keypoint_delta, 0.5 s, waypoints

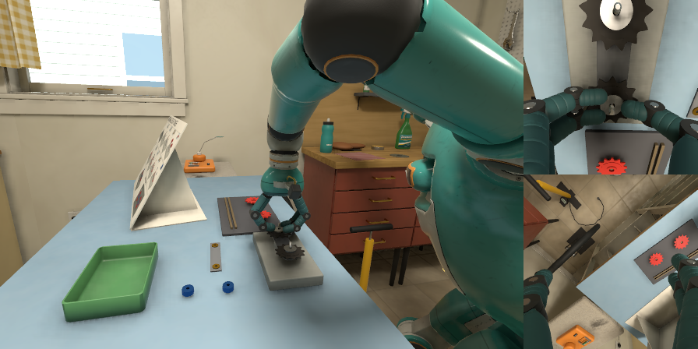R 167 -24 905, 0 100 0, -42 0 -91, 126, tips 0 -75 146, 12 74 147, -12 74 147. L 46 270 530, -1 100 1, -98 -1 -19, 14, tips 0 19 129, 12 -12 130, -12 -12 130. Base. Camera 318, 1 26 97, 100 -3 0

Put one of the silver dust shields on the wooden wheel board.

R500500500 L499491500514500503487499498t500495499i500505499m500505498 B500500500
